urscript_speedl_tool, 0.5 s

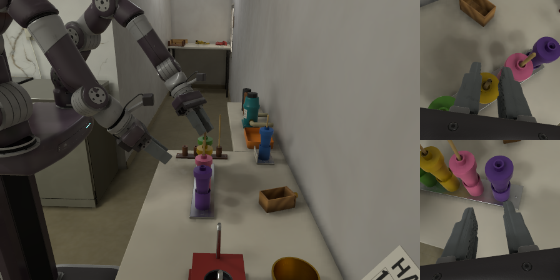R -115 340 704, 66 71 25, 36 0 -93, 34. L -9 329 864, 53 71 -46, -66 0 -75, 24. Base. Camera 519, 1 39 92, 100 -2 0

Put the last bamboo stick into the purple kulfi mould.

speedl(in_tool([0.000, 0.000, 0.000, 0.00, 0.00, 0.00]), a=5) # right
rq_move(162) # right
speedl(in_tool([-0.025, -0.129, -0.116, 0.16, 0.01, -0.18]), a=5) # left
rq_move(167) # left
set_base([0.000, 0.000, 0.000])
